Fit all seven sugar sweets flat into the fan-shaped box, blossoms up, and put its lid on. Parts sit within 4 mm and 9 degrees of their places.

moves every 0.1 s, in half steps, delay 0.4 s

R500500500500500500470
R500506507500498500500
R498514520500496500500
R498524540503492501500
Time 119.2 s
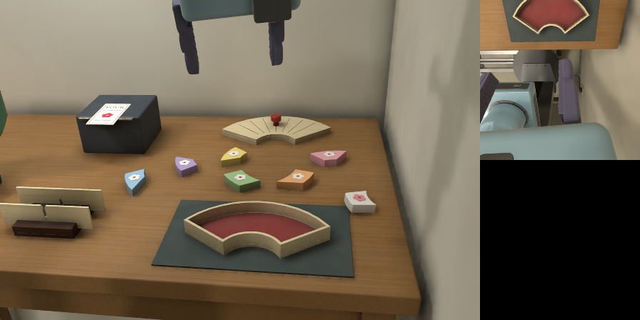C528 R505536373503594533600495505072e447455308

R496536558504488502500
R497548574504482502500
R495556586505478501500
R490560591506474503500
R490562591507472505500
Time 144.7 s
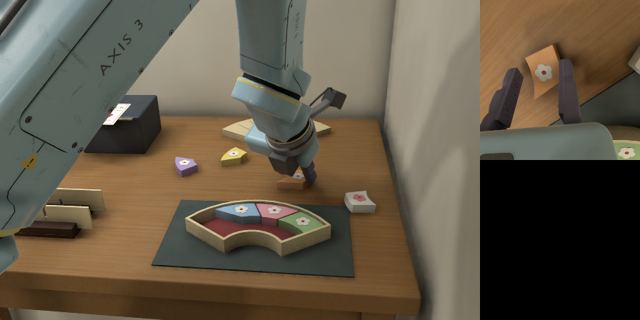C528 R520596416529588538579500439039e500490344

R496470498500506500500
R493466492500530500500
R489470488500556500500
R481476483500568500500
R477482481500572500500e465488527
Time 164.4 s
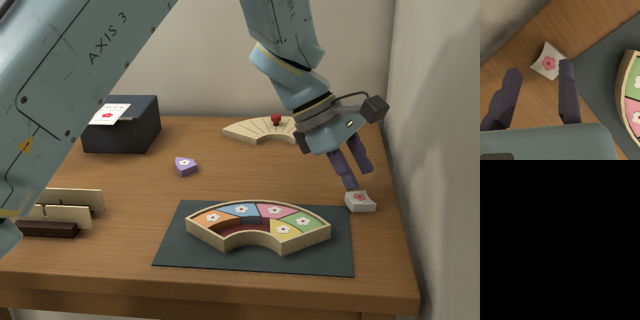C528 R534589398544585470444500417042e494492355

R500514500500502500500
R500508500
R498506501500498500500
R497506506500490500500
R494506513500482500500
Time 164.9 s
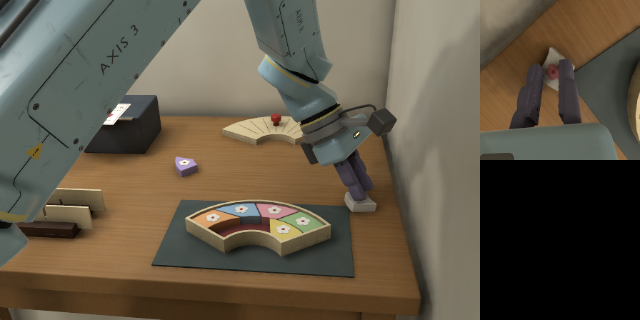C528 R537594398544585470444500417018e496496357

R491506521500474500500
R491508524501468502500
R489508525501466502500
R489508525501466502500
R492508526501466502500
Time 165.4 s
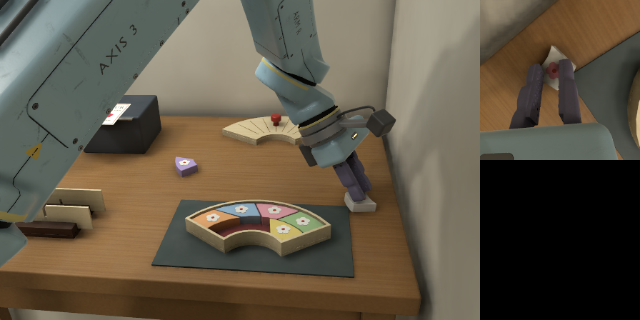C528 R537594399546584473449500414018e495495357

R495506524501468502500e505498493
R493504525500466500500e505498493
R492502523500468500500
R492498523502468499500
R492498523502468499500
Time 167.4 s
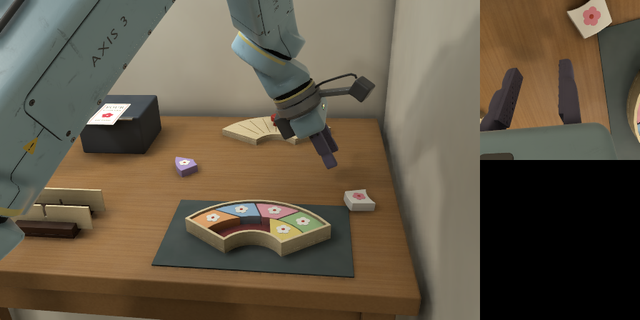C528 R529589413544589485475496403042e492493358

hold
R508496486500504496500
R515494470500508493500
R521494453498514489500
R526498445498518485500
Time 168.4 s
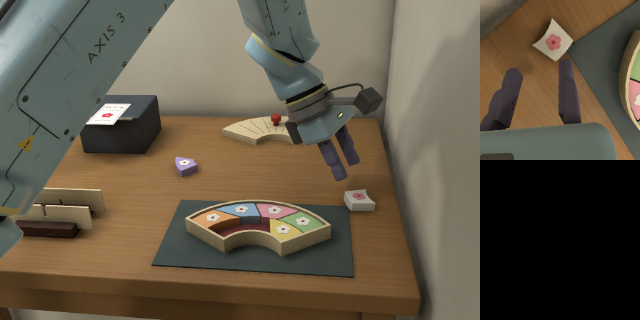C528 R532588402542587473448498415042e492492356

hold
hold
hold
R509508504500500500476
R517518506
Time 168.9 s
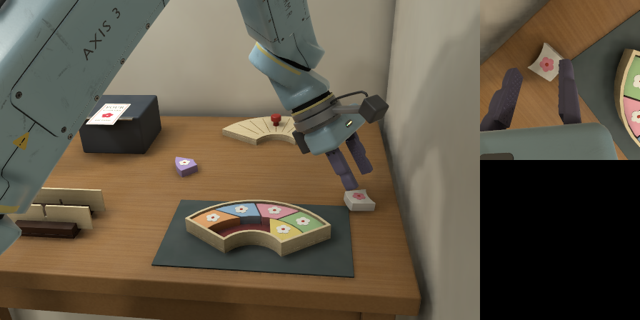C528 R534589398544585470444500417042e492491356

R516522504
R508520502e514516504
R504516502e513514502
R503516501
hold
R500506500
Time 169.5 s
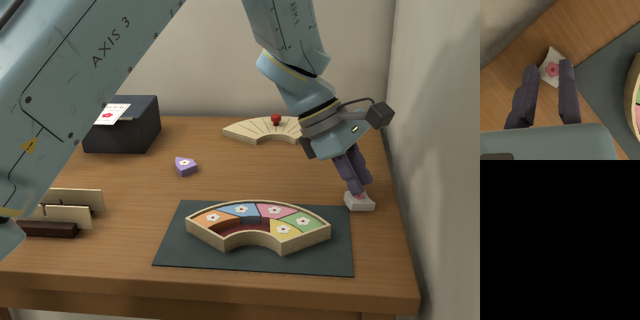C528 R537592399544585470444500417018e494494358

R501506506500492500500
R501506513500482500500
R500506521500474500500
R501508525501470502500
R502506527501468502500
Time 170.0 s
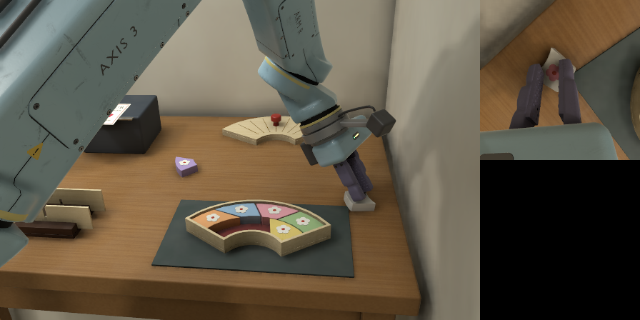C528 R537595399544585470444500417018e495496358

R504506528502466499500
R503506529502466499500
R503506526500468500500
R505504525500468500500
R503502526501466502500
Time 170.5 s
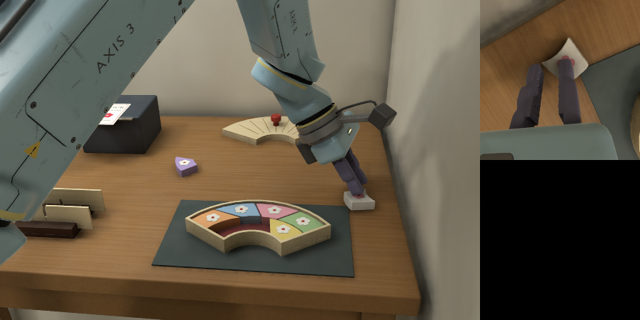C528 R537595404550585481464500407018e494495358

R503500526500466500500
R501498525502468499500e508500491
R501500525502470499500
R502500524500470500500
R501500525500472500500
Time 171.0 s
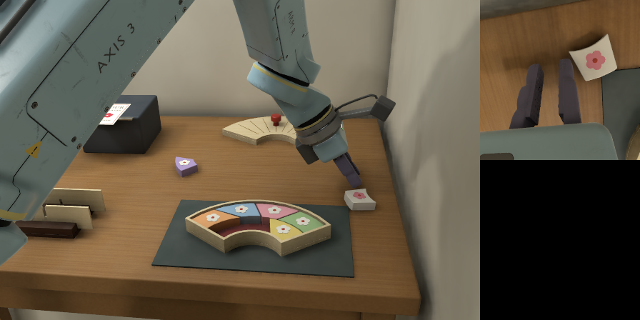C528 R538596412553585497495500400018e495495357

R501496518500480500524
R501488506501498502500
R500478500499516503500
R499474494496542505500
R494476490495564507500
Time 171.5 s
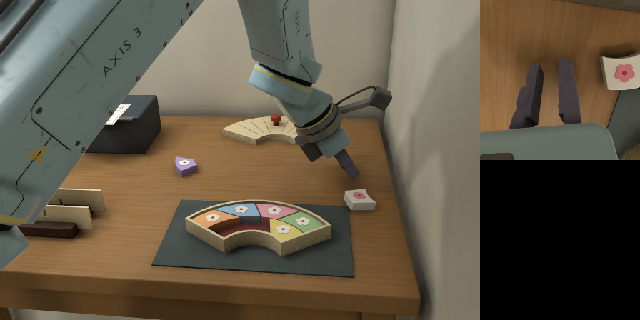C528 R538595418552585511521500402018e497495356

R490484483496572509500
R488488479497570511500e501518518
R489498481499558510500
R491506484500544507500
R493506492499524503500
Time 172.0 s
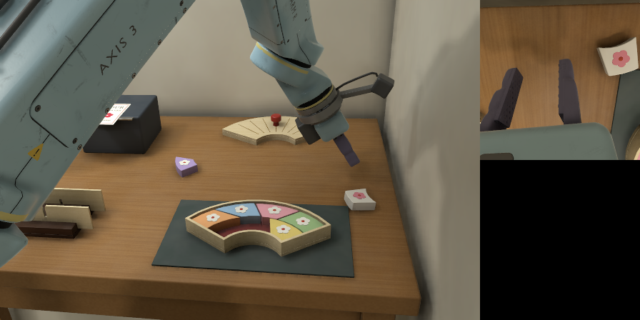C528 R538590418550587498498498400042e494495358

hold
hold
hold
R501496486499502498500
R500492468499504494500
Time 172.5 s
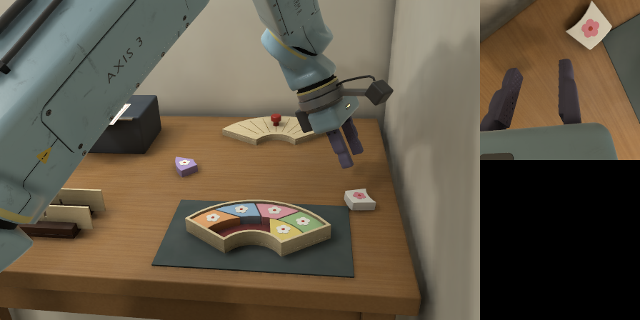C528 R535589414537590476452496412042e495499361

R498492448498508489500
R495498440497512488500
R496502449497510488500
R498506464498508492500
R499504482
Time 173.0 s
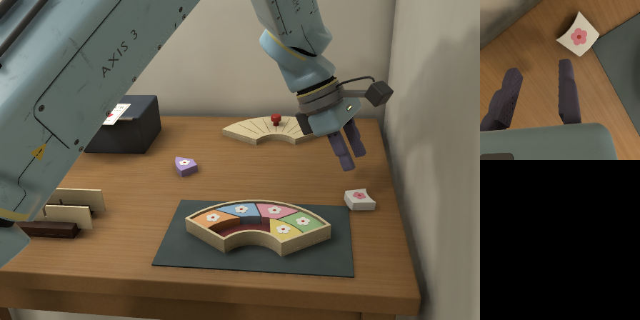C528 R535588409539588474450497413042e494497360

hold
hold
hold
R503500498498484497504
R508500493496468493500e496486486
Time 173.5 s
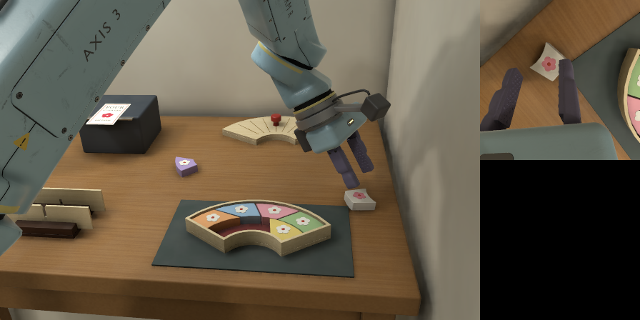C528 R535589399543585470444499417042e492492357

R510498490497452490500
R515498489496440489500
R511498491497434488500
R511498491499436487500
R508500493501446490500e499480475
R504504495500462493500e509490479
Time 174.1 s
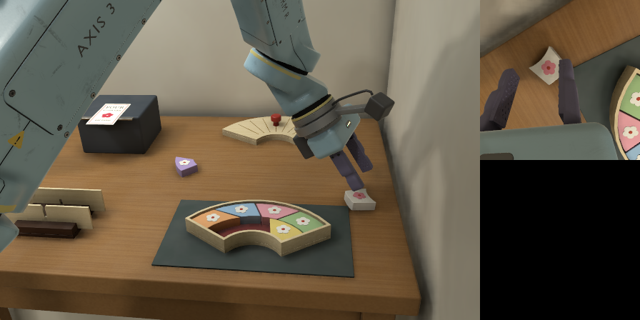C528 R536589397553582479463500407046e491489354

R503504498500480496500
R500502500
hold
hold
R501508506
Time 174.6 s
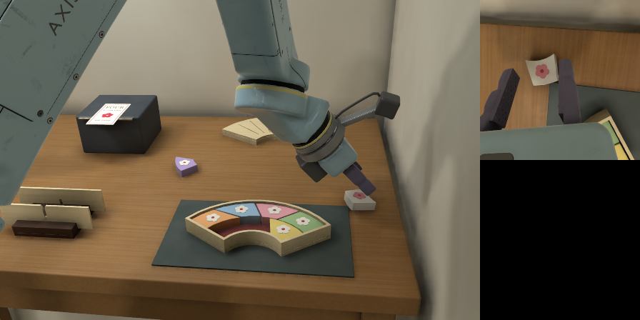C528 R539589395565576509515499401046e489483348

R504516511
R504518511
R501518506
R498520504
R498518504
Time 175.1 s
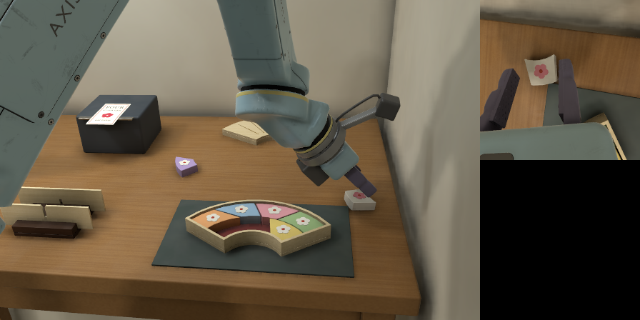C528 R539590396565575511518499402046e490484348

R499510503
R500504500500500500487
hold
hold
hold
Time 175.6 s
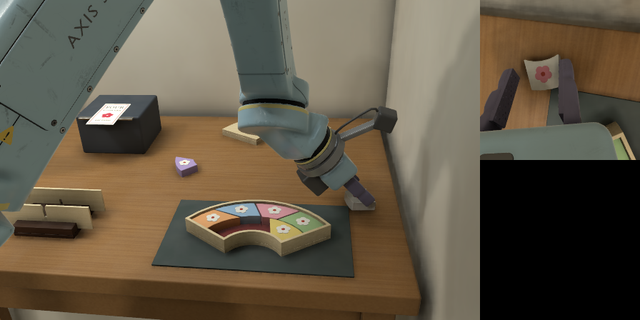C528 R539595398565575511518499402046e492487352

R500500500500500500496
hold
hold
hold
R498482501500502500500
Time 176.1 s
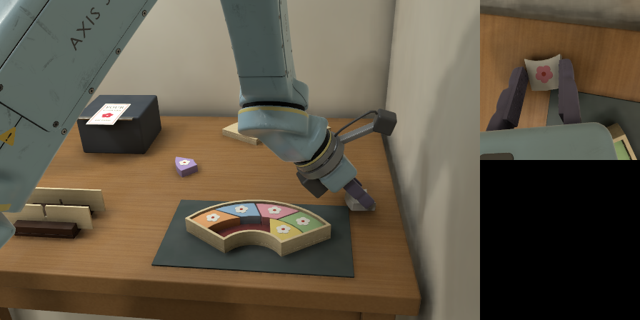C528 R539596398565575511518499402035e492488352

R495466499500508500500
R476458491500530500500
R458462483499556498500
R442476480499570498500
R439488478499576498500e476510535
R439496478496578498500e486520536
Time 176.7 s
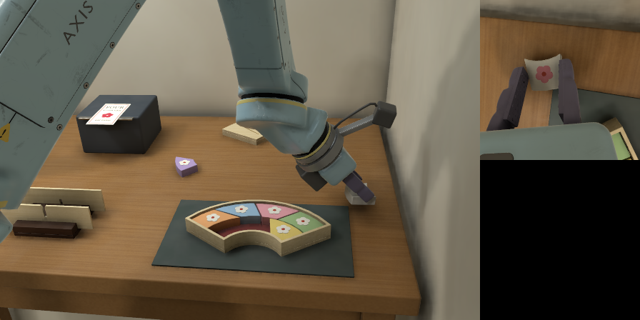C528 R539592398565575509515499401035e490485351

R437498479496578498500e491524536
R438500481496578498500
R438500481496578498500
R436502482497578499500
R433500484497578499500
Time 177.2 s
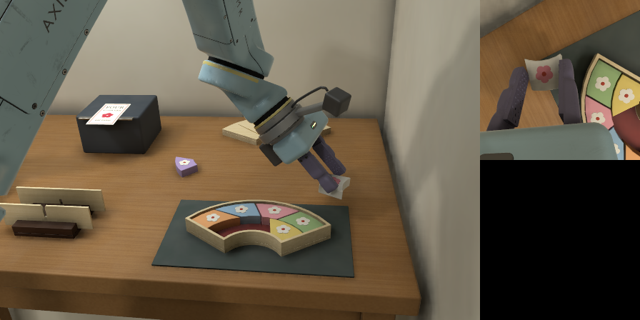C528 R524586392559574469454500411035e481485358

R431502485496576500500
R432504486496572500500e517514502
R447508489497556499500e520512498
R468512493497536499500
R482510497498520501500
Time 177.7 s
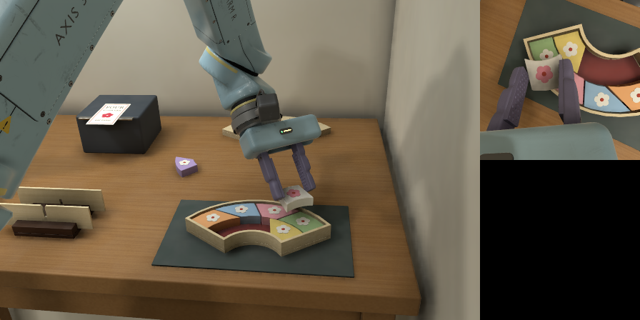C528 R507586386524573435406500465035e481490364

hold
hold
hold
R501506502
R501510502
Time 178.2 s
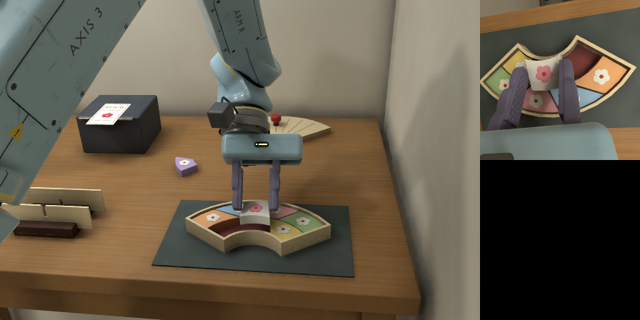C528 R495588384493571430400500509035e484493365

R500512500
R500512500
R500512500
R500510500
R500508500
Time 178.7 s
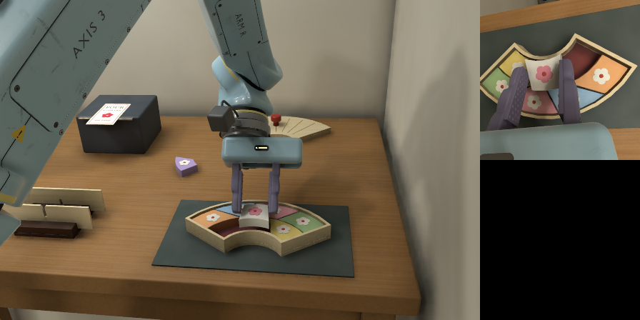C528 R495589384493571430400499509035e484494365

R500506500
hold
hold
R502500499
hold
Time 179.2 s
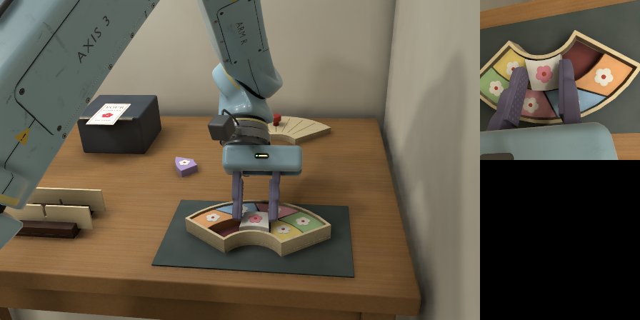C528 R495592384493571430400499509035e485496366

hold
hold
R500500500500500500510
R500500500500500500507
hold
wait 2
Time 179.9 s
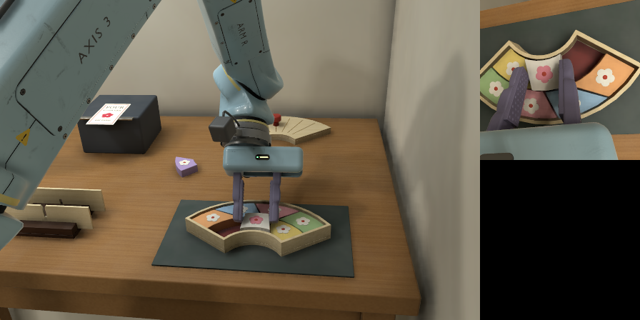C528 R495592384493571430400499509035e485496366

hold
R495488507502508499500
R491478517502518499500
R484480532506540499500
R477488548508562498500
R475494552510572497500
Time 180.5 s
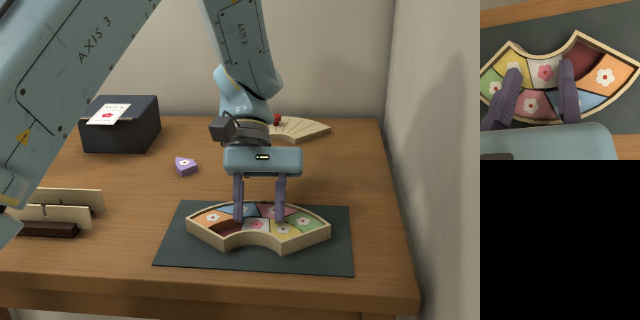C528 R495592384493571430400499509042e485496366

R475498552509574495500
R476498551508574493500
R481500550508574493500
R482500549507576492500
R484502548504576491500
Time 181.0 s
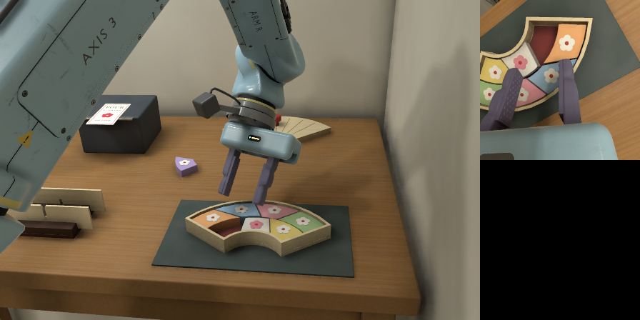C528 R489588395463576446417500556042e487496365

R484502548502574492500e489478485
R486502547501576490500e483474487
R488502546500576488500
R488500546500576488500
R489500545498574489500
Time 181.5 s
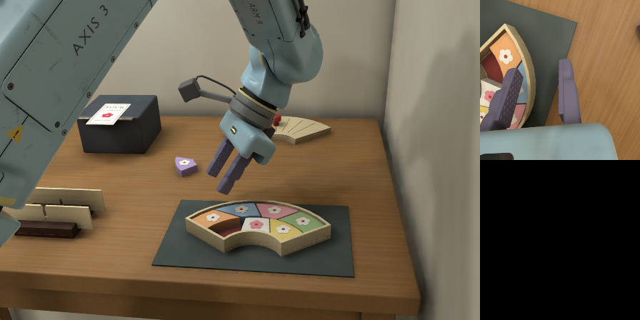C528 R483588408445582484473500596042e487493362

R489500545495574491500
R489502548495574491500
R488502546493572492500
R489502548492572493500
R487504549492570493500
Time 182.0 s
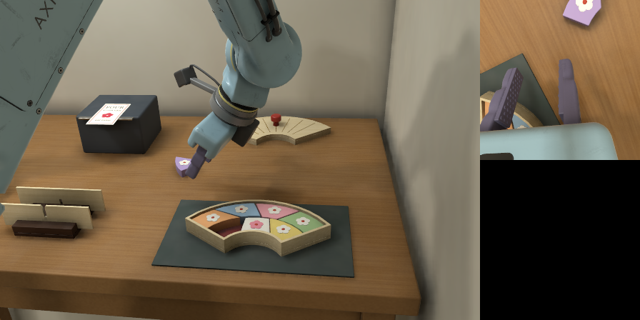C528 R480588421456587521543500590042e479486360

R490508538494556494500
R493510525496538498500
R498508513497520499500
hold
hold
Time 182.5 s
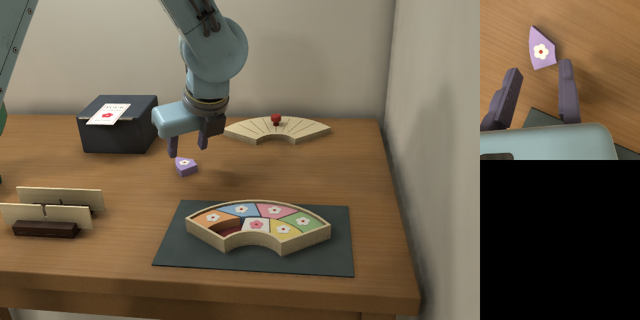C528 R476589434482591537590500544042e462483366

hold
R495508496500498500500
R492514493
R494518494500498500500
R496518498
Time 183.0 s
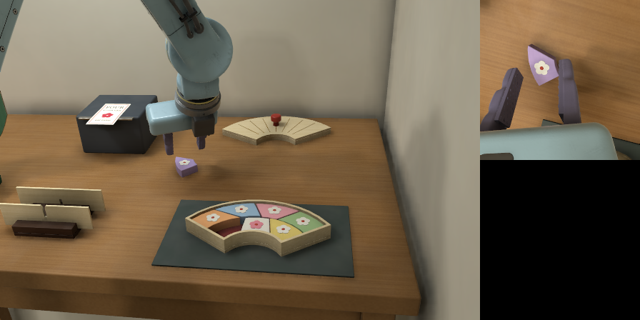C528 R476591437488592537595500531042e456484370

R496518498
R496516498
R499510498
R500504500500500500488
hold
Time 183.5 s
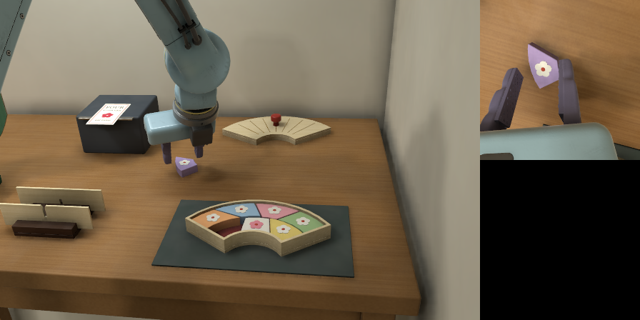C528 R474594436487592537594500533042e457485370

hold
hold
R500498500500500500497
hold
R500498500
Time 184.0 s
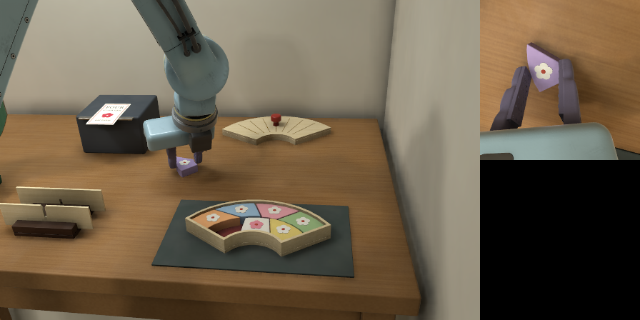C528 R474596435487592537594500533031e458486371

R500486500
R502472496500502500500
R510460478500516500500
R518458455500534500500
R525470432500550500500
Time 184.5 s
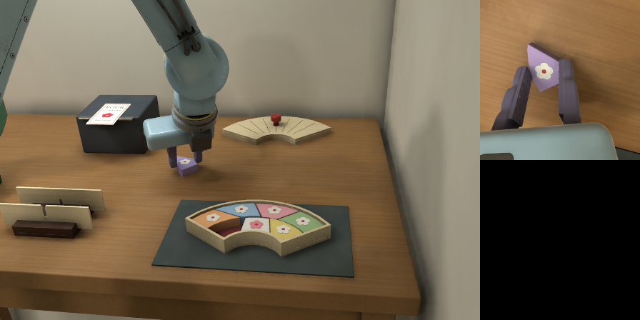C528 R474596435487592537594500533031e458486371

R534486415500562500500
R536496414500566500500
R534498415500568500500
R532500416499568498500
R534500415499568498500e508480465
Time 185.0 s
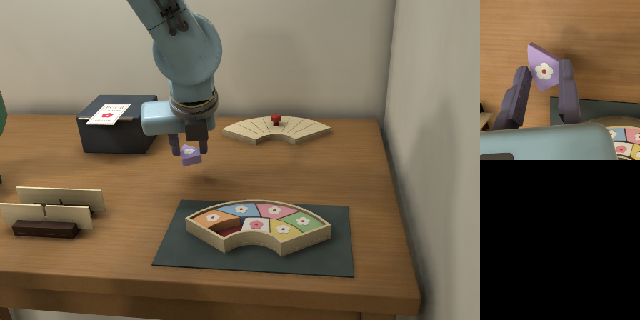C528 R478587426496592539600500510031e453477363

R528500421500562500500e531482459
R529502423500558500500e544484456
R528502428500550500500e534488464
R523502436500542500500e517492474
R517506446500534500500
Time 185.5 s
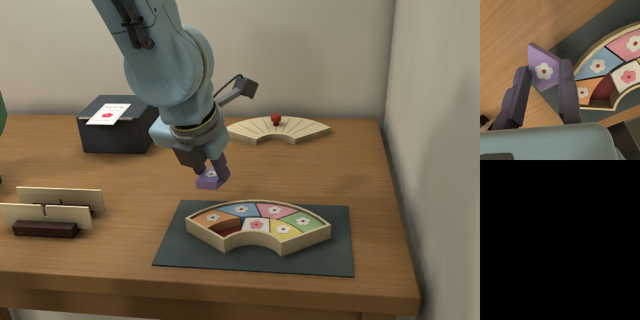C528 R489586401523592532582500443031e452470352

R513510462500522500500
R509510479498512501500
R503506494498506501500
hold
hold
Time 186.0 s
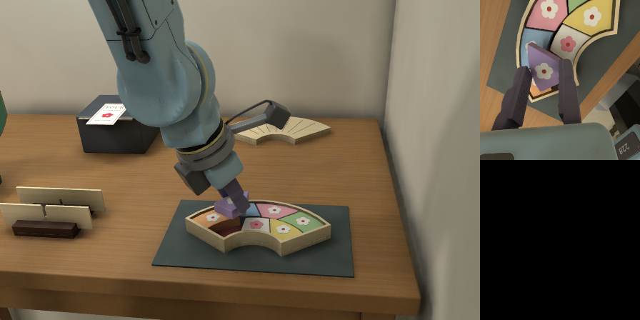C528 R495587385533592522554500416031e460467343

hold
R491500496
R484502493
R484504493502502499500
R488504495
R491504496500502500500
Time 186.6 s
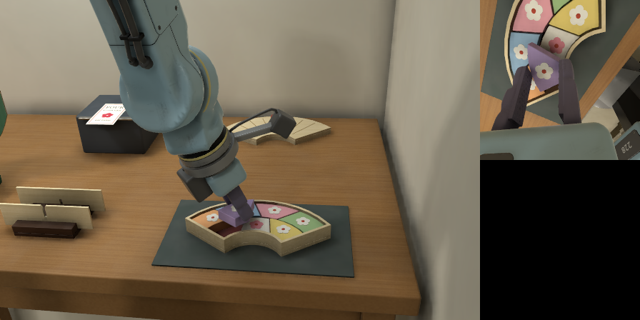C528 R496588382534592519548500413031e461467344

R495504499
R497508499
R500510500
R500512500
R500510500
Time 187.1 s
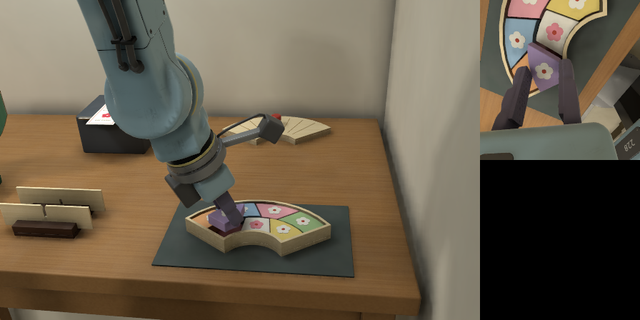C528 R493589380535592519548500412031e461467343

R501508497
R501506497
R500504500
R500502500500500500511
hold
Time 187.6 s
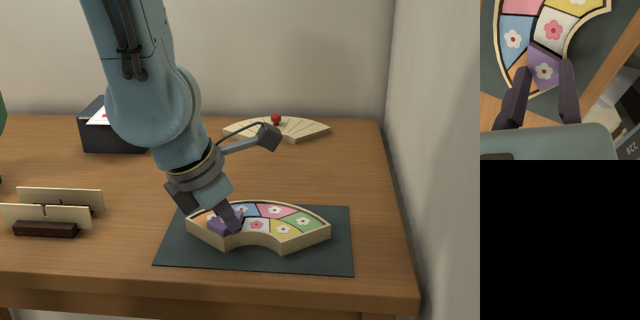C528 R492592380535592519547500412031e464469345

hold
hold
hold
hold
R501484506500498500500
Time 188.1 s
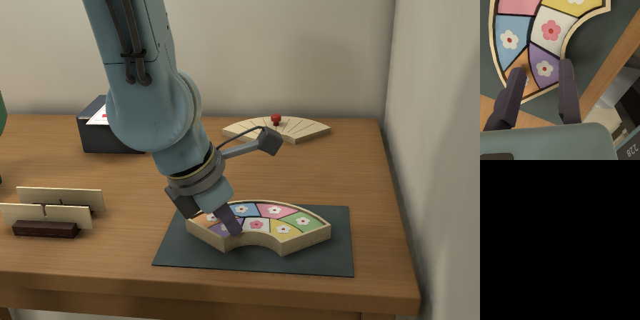C528 R492593380535592519547500412038e465469345

R504470514500494500500
R506468531502488499500
R515476549501482497500
R518482563501478497500e490506515
R523488584502468496500e529514513
R529494601502460496500e564524511
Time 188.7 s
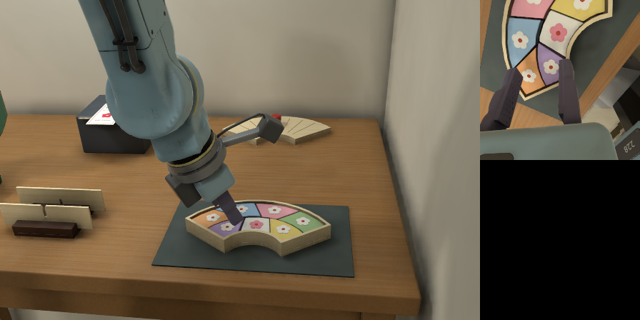C528 R493589382534592520550500414042e461467344

R532498611503454498500e580534511
R530498615505450497500e594544506
R531500614507448496500
R532500615507446496500
R530498615506446499500
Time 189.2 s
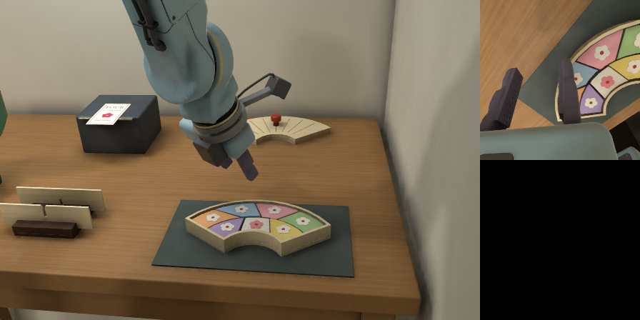C528 R499585405529590531573500431042e465470347

R529498610506450499500
R531498609508452498500
R528498608506454499500
R528500604507458500500
R526502593507464500500
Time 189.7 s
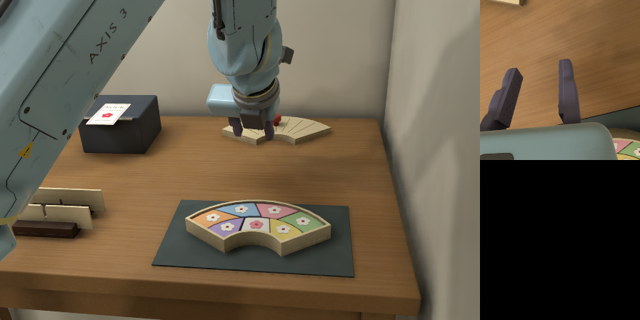C528 R505585433514588545595500469042e495487348

R521504576504472500500
R515506554502482499500
R509506532502490499500
R503502512
hold
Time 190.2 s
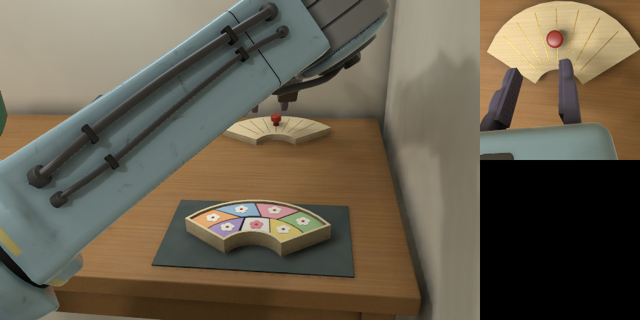C528 R513585464493585552599501512042e514520356

R500500500
hold
R500502500
R498506501500498500500
R497512502
R497514502500498500500
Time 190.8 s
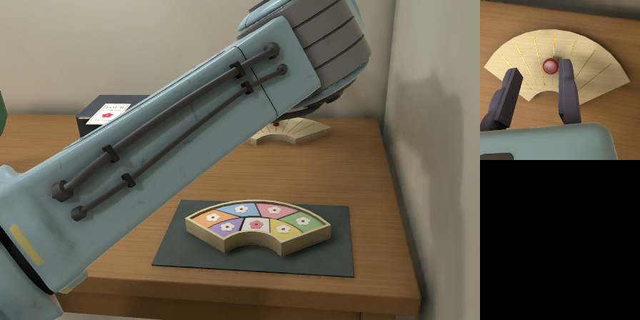C528 R514586470490585552598500519042e513529363

R498518501
R498526501
R497528499
R497522499
R499512498
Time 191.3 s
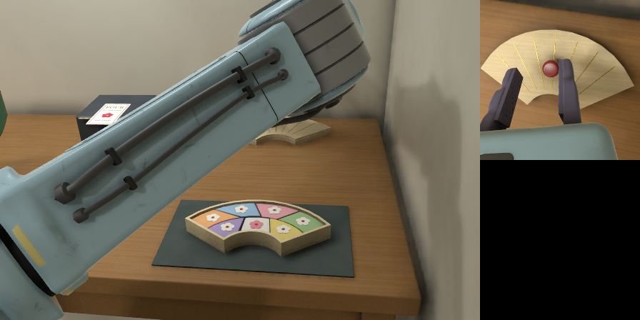C528 R513588470489585552598500520042e513531363

R500506500
R500502500500500500473
hold
hold
hold
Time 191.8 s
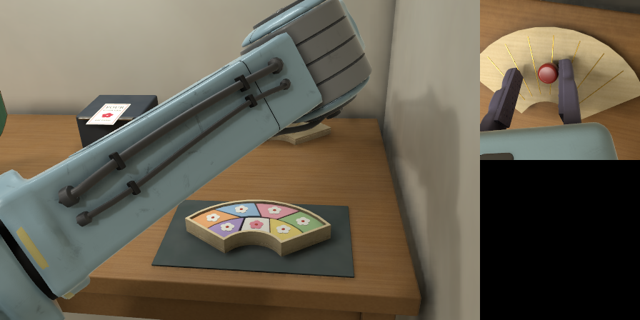C528 R513594470489585552598500520042e513534363

R500500500500500500492
hold
R500494500
R500480500500500500504
R499464491
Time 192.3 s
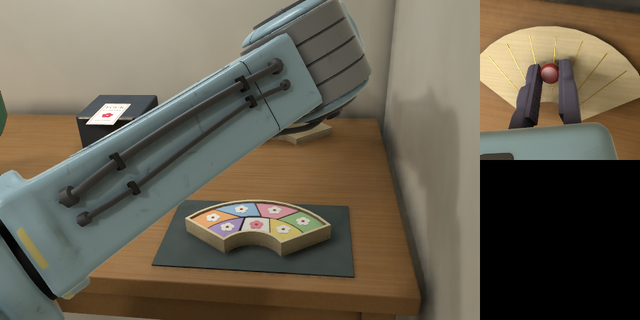C528 R513594470489585552598500520018e513534364

R500452472
R498452448500502500500
R497466419
R495482399500504500500
R494494390
